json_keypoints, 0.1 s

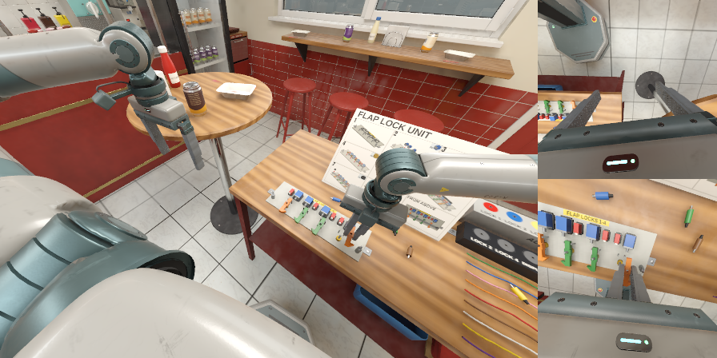R 445 -62 73, 0 -1 -100, -8 -100 1, 15. L 349 450 230, 0 0 -100, 0 100 0, 128. Base. Camera 124 41 573, 59 32 -75, 48 -88 0
{"right": {"points": [445.4, -61.8, 192.6, 446.6, -45.1, 72.5, 443.9, -79.7, 72.7]}, "left": {"points": [348.8, 450.4, 349.8, 348.5, 524.3, 229.8, 348.6, 376.3, 229.9]}, "base": [0.0, 0.0, 0.000]}

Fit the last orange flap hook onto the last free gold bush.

{"right": {"points": [445.9, -40.5, 178.8, 448.1, -30.8, 58.8, 444.7, -50.5, 58.8]}, "left": {"points": [348.6, 449.7, 350.1, 348.4, 523.7, 230.1, 348.5, 375.7, 230.1]}, "base": [0.1, 0.0, 0.000]}
